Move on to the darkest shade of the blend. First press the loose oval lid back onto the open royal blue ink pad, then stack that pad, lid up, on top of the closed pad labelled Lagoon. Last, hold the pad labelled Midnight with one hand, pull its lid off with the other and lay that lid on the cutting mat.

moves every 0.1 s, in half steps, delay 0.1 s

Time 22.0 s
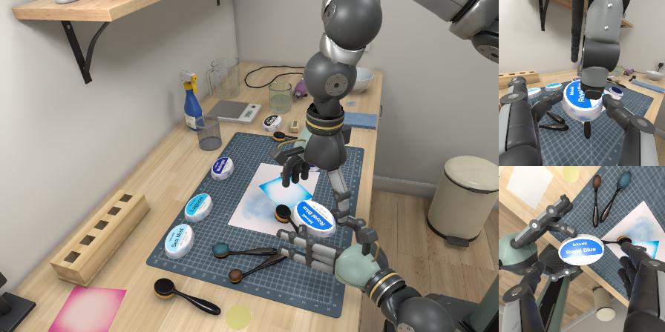C538 R525612367496600498449499586117t500432645i523567647m500567647r477566647e546512435 L527624361451501587587499549057t500540645i523412641m500464646r477412641e636631290

R503546500499496504500
R501540499e483536500
R501528499e486534503
R503512500e493520501
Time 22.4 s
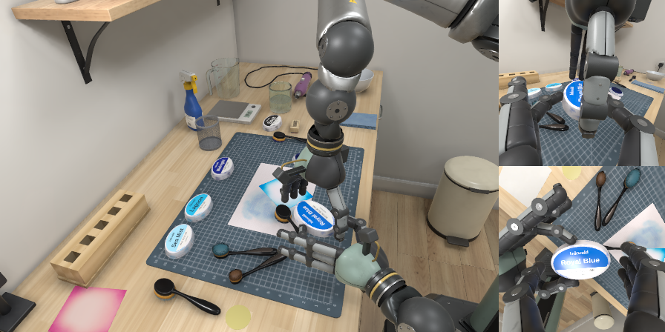C538 R525621367494600497447499585117t500432645i523567647m500567647r477566647e542520435 L527624361451500587587500549057t500540645i523412641m500464646r477412641e636631290

R503500500
hold
Rt500503500i500497500m500496500r500497500
Rt500507500i500493500m500493500r500494500
Rt500510500i500490500m500490500r500491500
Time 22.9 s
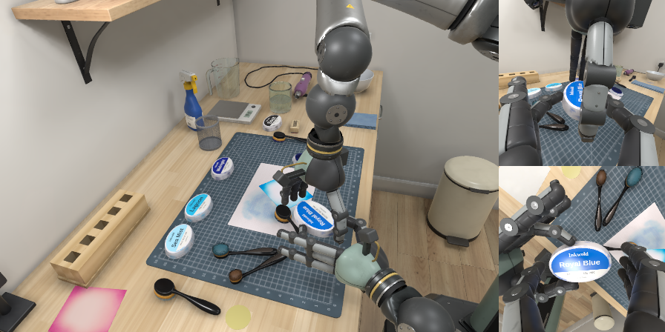C538 R525622367494600497447499585114t500433645i523565647m500565647r477565647e541522436 L527624361451500587587499549057t500540645i523412641m500464646r477412641e636631290

Rt500510500i500489500m500489500r500490500
Rt500508500i500489500m500489500r500489500
Rt500496500i500489500m500489500r500489500
Rt500493500i500489500m500500501r500489500
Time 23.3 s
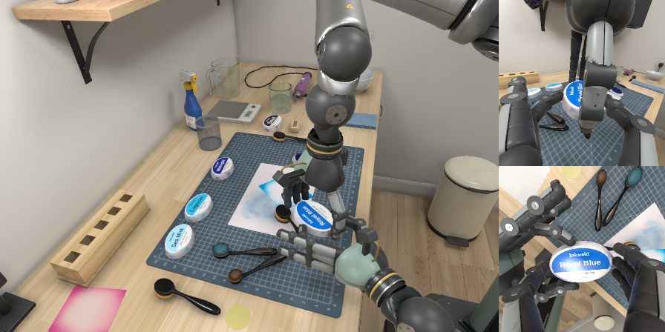C538 R525622367494600497447499585095t500441645i523552647m500554646r477553647e541522436 L527624361452500587587499549057t500540645i523412641m500464646r477412641e636631290

Ri500490500m500501500r500489500
Rt500515501i500496500m500493500r500497500
Rt500531501i500492500m500484500r500493500
Rt500542497i500486499m500479499r500489499
